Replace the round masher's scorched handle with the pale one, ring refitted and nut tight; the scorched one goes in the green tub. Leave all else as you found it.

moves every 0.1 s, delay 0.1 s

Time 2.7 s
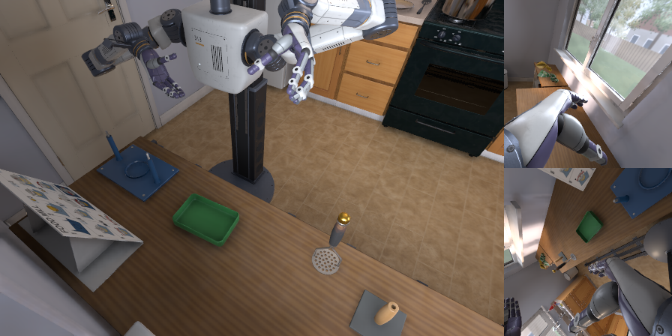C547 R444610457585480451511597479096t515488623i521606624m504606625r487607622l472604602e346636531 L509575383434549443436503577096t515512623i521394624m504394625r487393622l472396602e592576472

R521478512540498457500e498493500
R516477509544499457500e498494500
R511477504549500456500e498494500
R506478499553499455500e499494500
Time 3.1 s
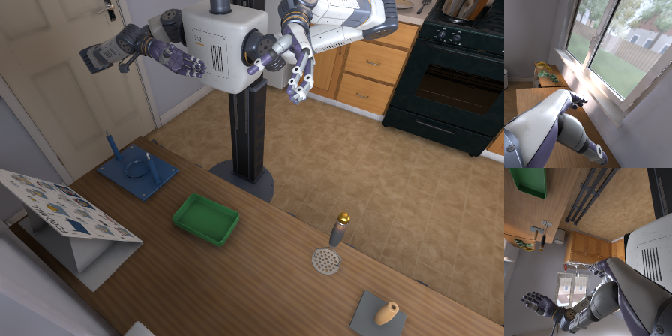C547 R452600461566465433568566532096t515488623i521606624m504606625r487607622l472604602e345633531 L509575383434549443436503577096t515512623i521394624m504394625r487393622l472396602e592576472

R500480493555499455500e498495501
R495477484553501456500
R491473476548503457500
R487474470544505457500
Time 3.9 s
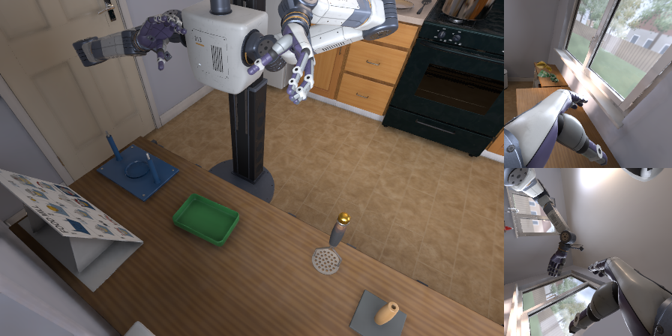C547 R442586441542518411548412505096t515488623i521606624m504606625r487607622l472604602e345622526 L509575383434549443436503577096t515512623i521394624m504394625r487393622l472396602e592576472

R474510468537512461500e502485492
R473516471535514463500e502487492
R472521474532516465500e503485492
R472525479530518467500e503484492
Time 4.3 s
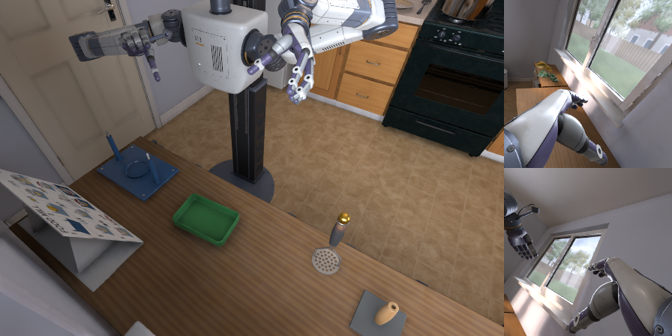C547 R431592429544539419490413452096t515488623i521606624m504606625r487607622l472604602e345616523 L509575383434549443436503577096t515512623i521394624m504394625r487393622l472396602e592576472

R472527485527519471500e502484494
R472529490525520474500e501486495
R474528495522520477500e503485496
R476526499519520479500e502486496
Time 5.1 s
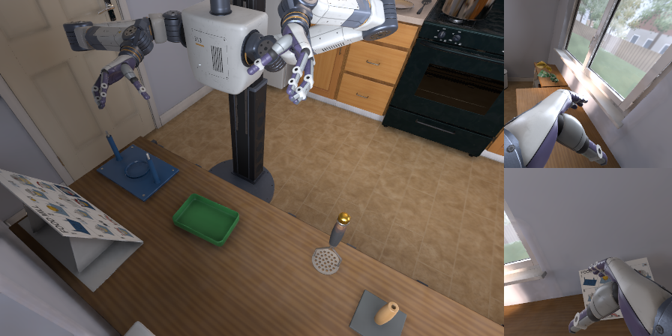C547 R410613424535555425415486449096t515488623i521606624m504606625r487607622l472604602e347606519 L509575383434549443436503577096t515512623i521394624m504394625r487393622l472396602e592577472

R489509504506512491500e501493498
R492507504504509494500e503494497
R494505503503507496500e502495498
R496503502502505497500
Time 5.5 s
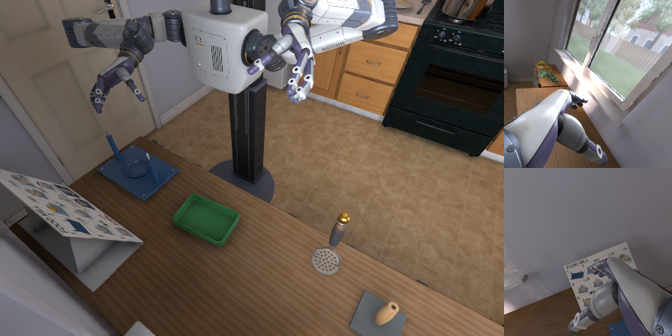C547 R406616426531557424408498461096t515488623i521606624m504606625r487607622l472604602e348603518 L509575383434549443436503577096t515512623i521394624m504394625r487393622l472396602e592577472

hold
hold
hold
hold
L501502500501501499500
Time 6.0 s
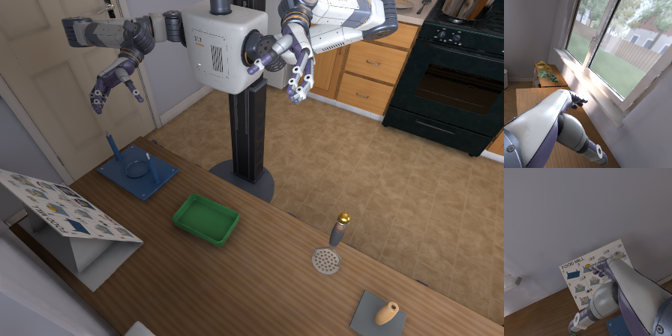C547 R405616426530557423407500464096t515488623i521606624m504606625r487607622l472604602e348603518 L509575383434549443436503577096t515512623i521394624m504394625r487393622l472396602e592577472

L501506500502502498500
L502510499503503496500e503507497
L502515499504505494500e504511494
L502519499504507493500e504514494
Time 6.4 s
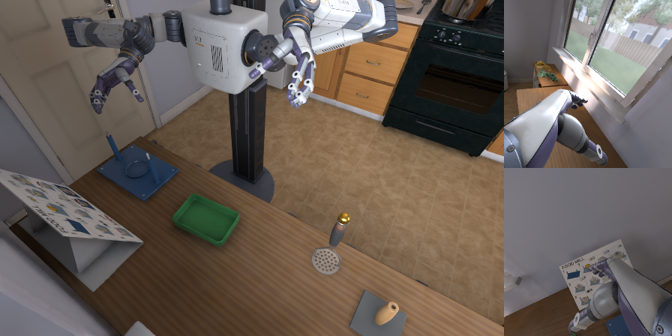C547 R405616426530557423407500464096t515488623i521606624m504606625r487607622l472604602e348603518 L510579383434555448440504580096t515512623i521394624m504394625r487393622l472396602e593580470

L501522500505509491500e504516493
L499525501506511490500e504519490
L496527502507514489500e503520487
L494530503506517488500e502521487
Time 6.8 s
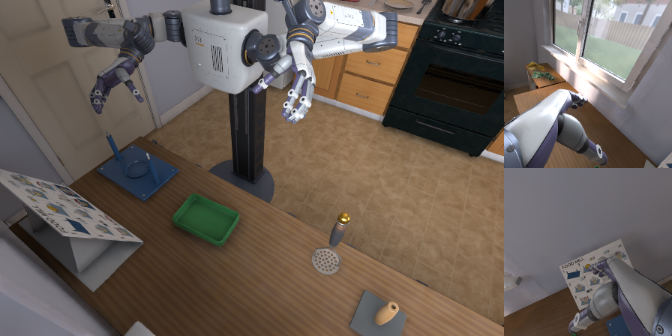C547 R405616426530557423407500464096t515488623i521606624m504606625r487607622l472604602e348603518 L509590384436568464455504589096t515512623i521394624m504394625r487393622l472396602e595587466

L491531505506520487500e501522485
L487532508505523486500e499525481
L483532510504526486500e497524479
L480531512503529486500e495522478
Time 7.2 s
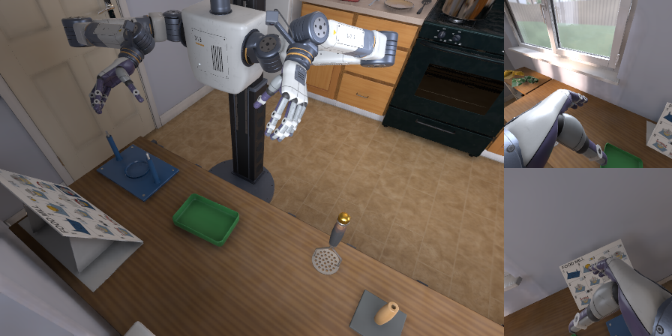C547 R405616426530557423407500464096t515488623i521606624m504606625r487607622l472604602e348603518 L504605389444582490488503599096t515512623i521394624m504394625r487393622l472396602e595598459

L478528514501531487500e492520477
L476526516499533487500e491520476
L474524518497536488500e488518474
L473521519496537489500e486515474
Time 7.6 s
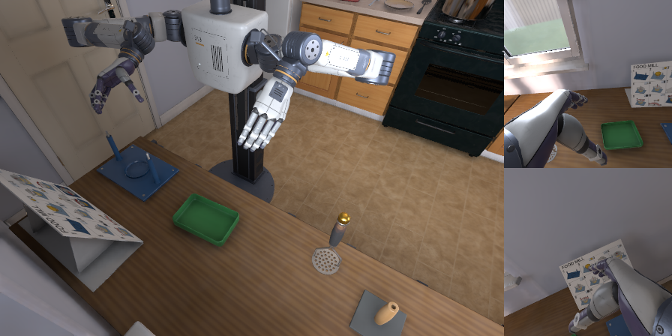C547 R405616426530557423407500464096t515488623i521606624m504606625r487607622l472604602e348603518 L493618398465592515544502590096t515512623i521394624m504394625r487393622l472396602e591606449

L474519519494537490500
L475516519493537492500
L476513520492537493500e483508477
Re500499501 L478511519492536494500e483503478
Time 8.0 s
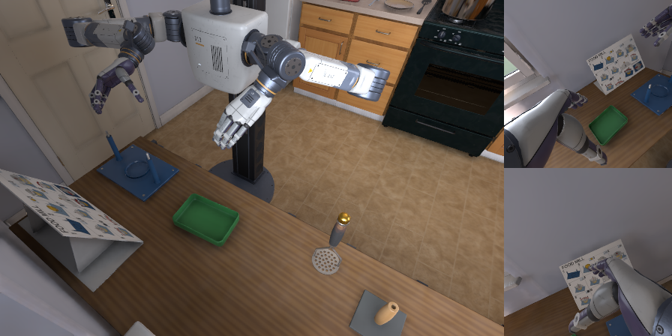C547 R405616426530557423407500464096t515488623i521606624m504606625r487607622l472604602e348603518 L485624405483597519581503559096t515512623i521394624m504394625r487393622l472396602e583611438

Re500500501 L480509518491534495500e483500480
L482506516491532497500e482500482
Re501500500 L484505515492529497500e484498484
L486505513493526498500e485496486
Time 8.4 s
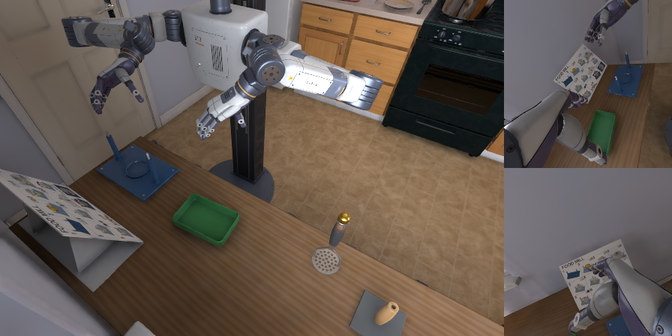C547 R405616426530557423407500464096t515488623i521606624m504606625r487607622l472604602e348603518 L478627412497599511599502515096t515512623i521394624m504394625r487393622l472396602e576610430

L488503511493523499500e487495489
L489503510494520499500e489496490
L492502508496516500500e490497492
L494502506497512500500e494498495
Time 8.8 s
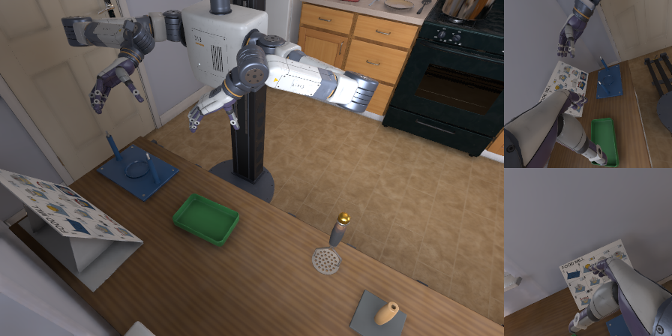C547 R405616426530557423407500464096t515488623i521606624m504606625r487607622l472604602e348602518 L473628416500600502599501484096t515512623i521394624m504394625r487393622l472396602e571609426

L496501504498508500500
L498500502499504500500
hold
L500500500500500500500
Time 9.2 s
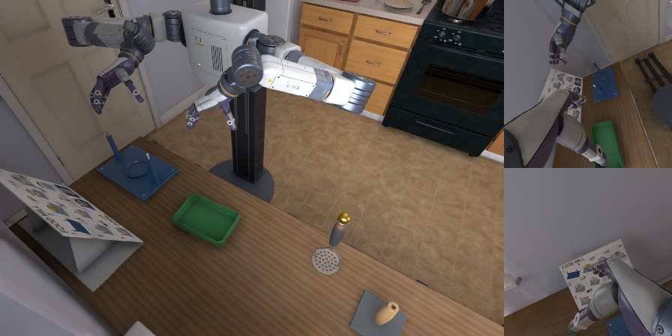C547 R405616426530557423407500464096t515488623i521606624m504606625r487607622l472604602e348602518 L472629417500600500597500476096t515512623i521394624m504394625r487393622l472396602e570608425

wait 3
B500504499
B500509496
B500515494
B500520492
B500526490
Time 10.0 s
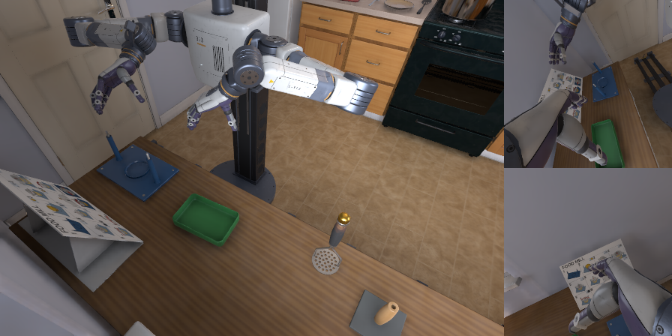C547 R407616425529557423406500465096t515488623i521606624m504606625r487607622l472604602e352603517 L474629415500600500597500475096t515512623i521394624m504394625r487393622l472396602e573608420

B500532488
B500537486
B499542484
B498546482
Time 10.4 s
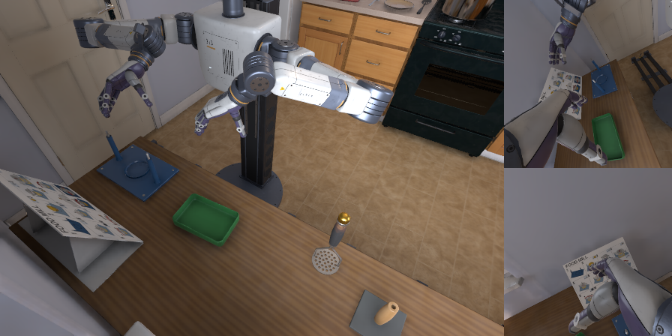C547 R416616419525557422405500469096t515488623i521606624m504606625r487607622l472604602e365603514 L483629406500600500596500471096t515512623i521394624m504394625r487393622l472396602e581608407

B498549480
B497554478
R500500499501500500500 B495558478
R501500499 B494561477
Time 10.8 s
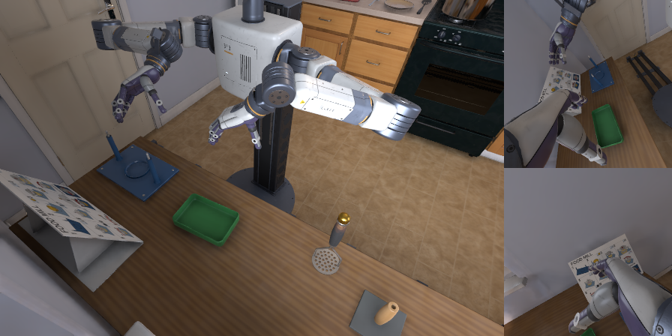C547 R427617412521557420403500475096t515488623i521606624m504606625r487607622l472604602e384602509 L493629395500600500594500465096t515512623i521394624m504394625r487393622l472396602e592608389

B493564475
B491566474
B489568474
B488569473
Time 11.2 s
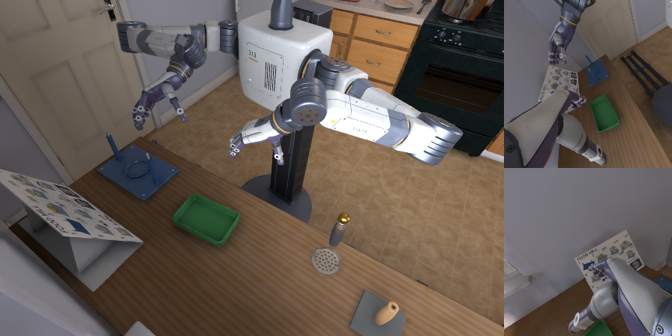C547 R444616403515558420402500482096t515488623i521606624m504606625r487607622l472604602e408602503 L508629381500600500591500458096t515512623i521394624m504394625r487393622l472396602e607608367

B487571472
B485572472
B483570473
B481570472
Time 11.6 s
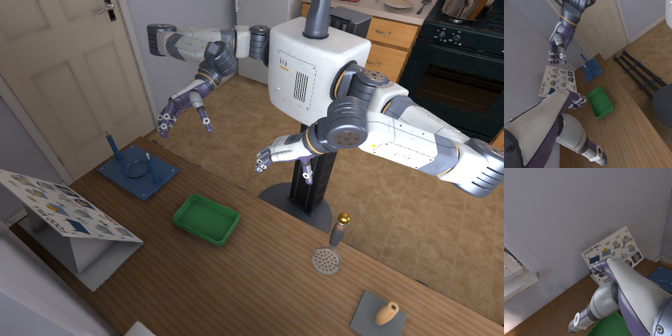C547 R465617392507558419400500492096t515488623i521606624m504606625r487607622l472604602e436602496 L526629364500600500587500450096t515512623i521394624m504394625r487393622l472396602e622608344

B480568473
B480567473
B479565474
B478561475
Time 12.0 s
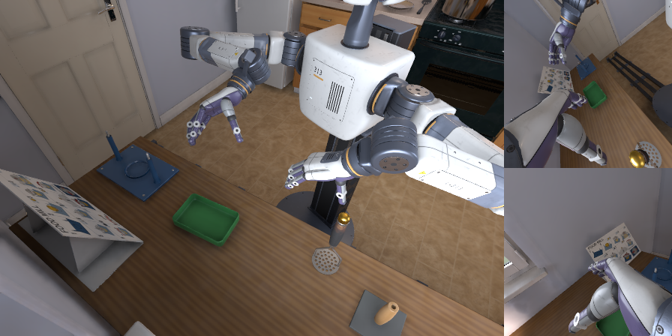C547 R481616384501557418400500499096t515488623i521606624m504606625r487607622l472604602e463602490 L541629352500600500583500444096t515512623i521394624m504394625r487393622l472396602e636608322

B478559476
B478556477
B478552478
B478549479
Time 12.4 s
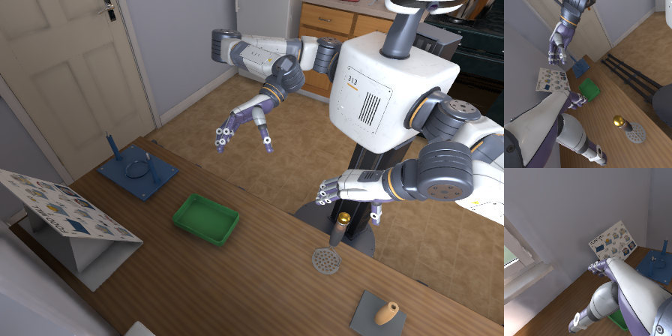C547 R499616377495558418400500506096t515488623i521606624m504606625r487607622l472604602e488602484 L556629341500600500578500438096t515512623i521394624m504394625r487393622l472396602e648608304

B480543481
B481539483
B483534485
B485530487
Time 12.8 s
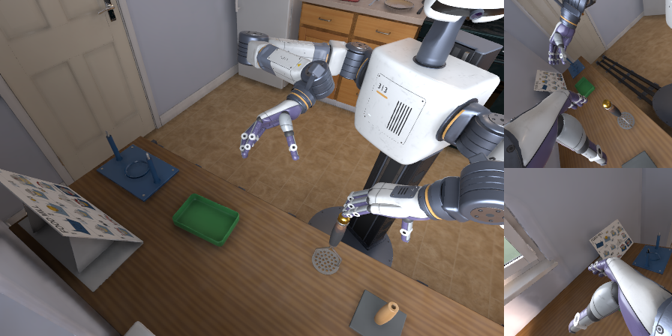C547 R512616372490558419401500512096t515488623i521606624m504606625r487607622l472604602e507602480 L567629332500600500575500433096t515512623i521394624m504394625r487393622l472396602e657608292

B487525489
B489521491
B491516493
B493511495
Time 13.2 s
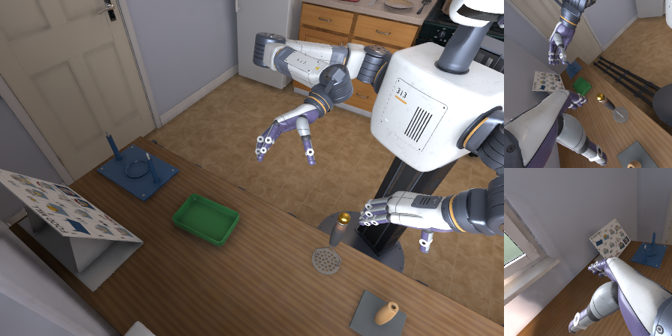C547 R520616369487558419401500515096t515488623i521606624m504606625r487607622l472604602e517602477 L573629328500600500572500431096t515512623i521394624m504394625r487393622l472396602e662608285

B497506497
hold
hold
hold
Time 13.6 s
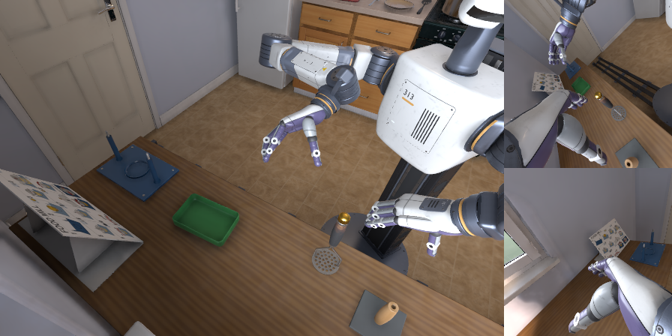C547 R521616368487558419401500516096t515488623i521606624m504606625r487607622l472604602e518602477 L575629327500600500572500431096t515512623i521394624m504394625r487393622l472396602e662608284

hold
hold
hold
hold
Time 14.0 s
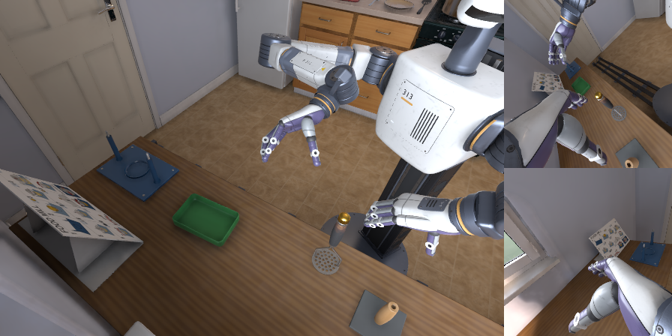C547 R522616368487558419401500516096t515488623i521606624m504606625r487607622l472604602e518602477 L575629327500600500572500431096t515512623i521394624m504394625r487393622l472396602e662608284

hold
hold
hold
hold
Li501500500r500507501l500501500
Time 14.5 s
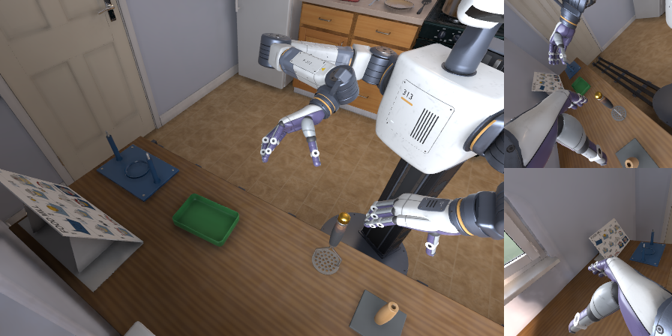C547 R521616368487558419401500516096t515488623i521606624m504606625r487607622l472604602e518602477 L575629327500600500572500431096t515512623i521394624m504394625r487393622l472396602e662608284

Li502500500m501500500r500533498l502518507
Lm502500500r502561474l505549500
Li502500500r502553453l507562474
Lr504528453l505541454
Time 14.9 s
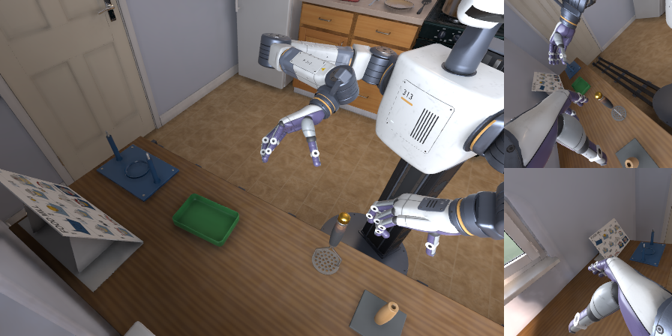C547 R521616368487558419401500516096t515488623i521606624m504606625r487607622l472604602e518602477 L575629327500600500572500431096t515512623i523395624m506394625r489454595l476448600e662608284

Lr502506474l503514463
Lr500501492
Lr500500495l501499493
Rm500499500
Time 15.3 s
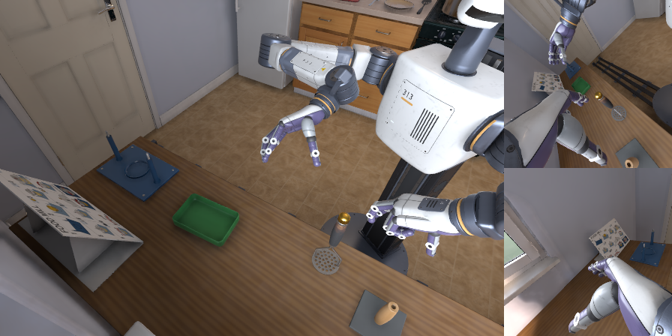C547 R521616368487558419401500516096t515488623i521606624m504606625r487607622l472604602e518602477 L575629327500600500572500431096t515512623i524395624m506394625r490460569l479461562e662608284

Ri498500500m500488501r500494501l500499501 Lr500500498
Ri496500500m500457488r500467498l501482507 Lr500500499l500500499
Ri495500500m501443464r501439474l505451500
Rm502458455r502446453l507438474
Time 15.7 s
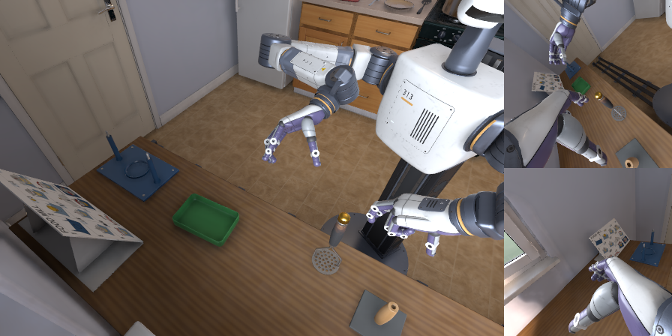C547 R521616368487558419401500516081t515488623i517606624m504561611r490568616l474580609e518602477 L575629327500600500572500431096t515512623i524395624m506394625r490460566l479461560e662608284

Ri498500500m502482467r500472452l505459454
Rm501496487r501494475l502486463
Rm500498493l500501481
Rm500500495r501500498l500501494
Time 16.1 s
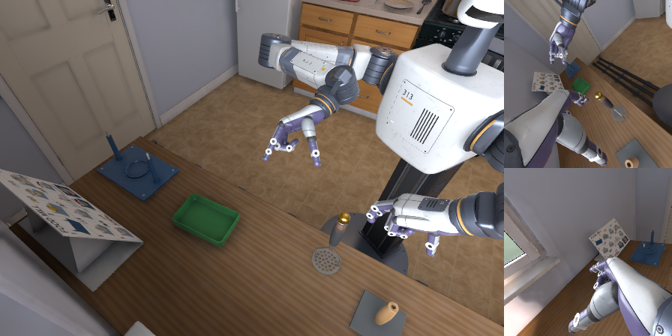C547 R521616368487558419401500516072t515488623i515605624m506544578r490540571l479539563e518602477 L575629327500600500572500431096t515512623i524395624m506394625r490460566l479461559e662608284

R504508503501500500500t500510501i500490501r500500495l500500497 L498500503t500490501i500514501m500511500
R512525510502500500500t500512502i500489502m500500499 L494501509t500488501i500515501m500512500
R519538516503501499500t500514501i500486501 L490502514t500486501i500512500m500512500
R521543518504501499500t500512500i500487500e499516501 L489503515t500488500i500511500m500512500
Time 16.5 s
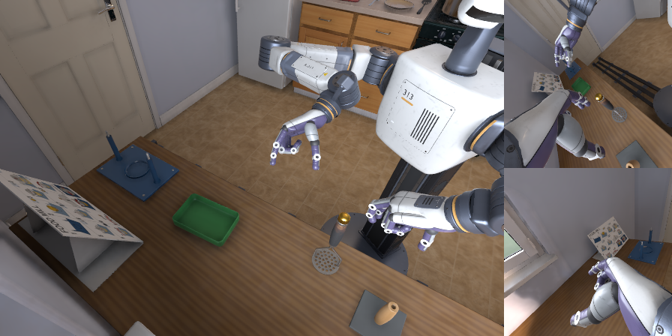C547 R526626372487560421401500517054t515500625i515593626m506544574r490540566l479539560e518607477 L572629330500600500572500431077t515500624i524410625m506406625r490460566l479461559e659608284

R522544517504501500500t500510500i500489500 L489502515t500488500i500512500m500512500
R522544515504501500500t500511500i500489500 L489502515t500488500i500512500m500512500
R523543513504500499500t500511500i500488500e501522491 L489502515t500489500i500505500m500511500
R523544510504500499500t500509500i500488500e501522487 L489502515t500497500i500504500m500505500
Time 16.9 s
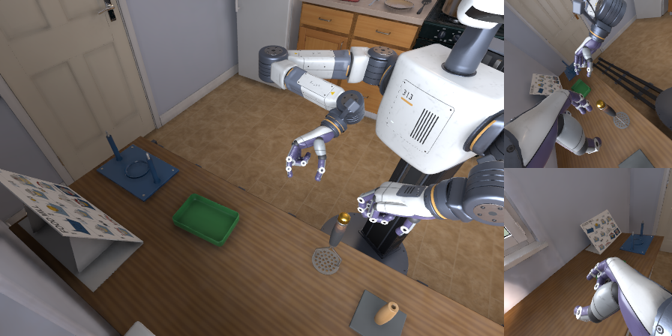C547 R536645379486564425402500518032t515514625i515577626m506544574r490540566l478539560e518616476 L568630337500600500572500430048t515485625i524423626m506421625r490460566l479461559e652608283

R524544507504501499500t500509500i500488500 L490502515t500498500m500503500
R525545503504501499500t500509500i500494500e505541479 L490502515t500499500m500502500
R525545498504500499500t500503500e511550479 L489502515t501488498i499506499m500507498r500499498l500500498
R525544495504500499500t500511497i501486496m500500499r500501499l500500499e518559481 L489502515t500497500i500502500m500502500r500499500l500501500
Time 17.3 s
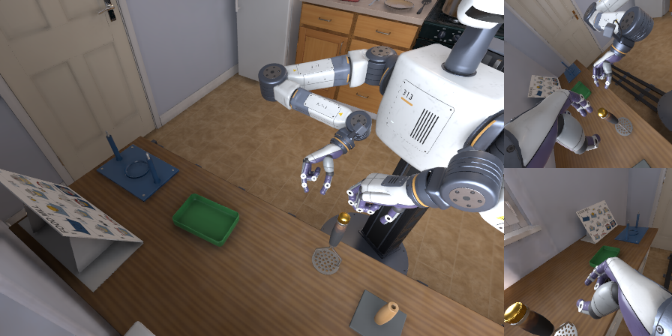C547 R546664380487569428402500518017t515524625i516568626m506543574r490540566l478539560e520632467 L563631344500600500572500431039t515481624i524426625m506426625r490460566l479461559e645607284

R526543493504501500500t500504500i500498500m500500501r500501500e524564484 L489502515t500501500i500498500m501498500l500500501
R527544491504501500500t501511498i501491498m500500499r500500499e530564487 L489502515r500500501
R527543489503501499500t500499501i499505502m500500501r500500501e535560492 L489502515i500498500m500498500
R526543489503501499500i499504501l501500500e539556496 L490502515
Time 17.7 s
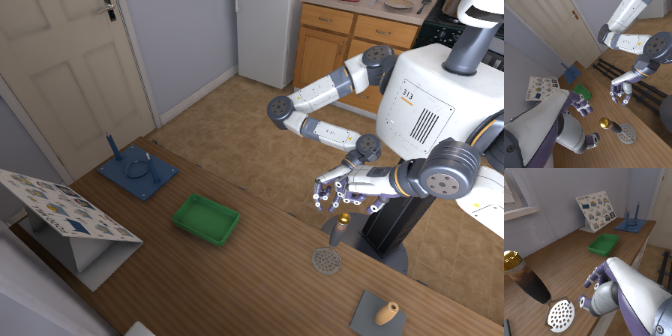C547 R558683377487573433402500520004t516532623i516560624m506543574r490540565l478539559e532659462 L558632350500600500572500431042t515481624i524425625m507424625r490459566l479461560e637607285

R521535492503500500500e533542499 L492502512
R511517496e517521501 L496501506
R503504499500500500500e505505501
R500500500 L500500500
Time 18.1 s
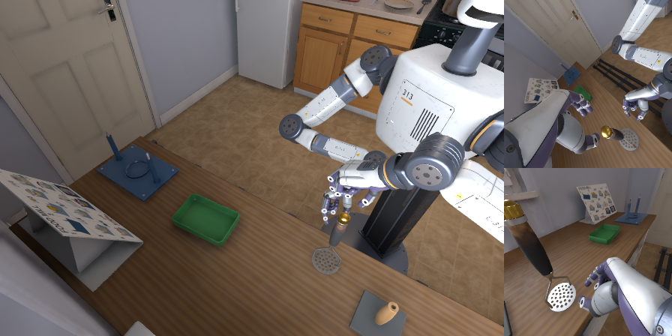C547 R563692374486574434402500520011t515528624i515565626m506544575r490540566l479539559e541670461 L556632353500600500572500431042t515481624i524425625m506424625r490459566l479461560e633606286

hold
R499502498 L501500499500504500500
R499507492e509509500 L502500496500512500500
R499511487e513514499 L502500495500523500500
